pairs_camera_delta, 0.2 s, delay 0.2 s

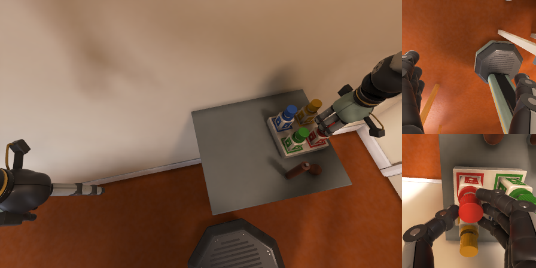R 413 -29 605, 5 41 91, -94 33 -10, 28, tips 0 -21 144, 23 18 145, 0 25 147, -23 19 145. L -307 144 427, 6 41 91, 97 -22 4, 126, tips 0 76 145, 23 -74 147, 0 -74 147, -23 -74 147. Base. Camera 707, -6 -41 -91

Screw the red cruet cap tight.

R: position x=+0 y=+2 z=+0 rotation rx=+2.4 ry=+20.6 rz=+45.3 grip=-15 thumb thumb_x=+0 thumb_y=+6 thumb_z=-2 index index_x=+0 index_y=+0 index_z=+0 middle middle_x=+0 middle_y=-10 middle_z=-2 ring ring_x=+0 ring_y=+0 ring_z=+0 | L: position x=+0 y=+0 z=+0 | base forward=+0 left=+0 turn_left=+0.0
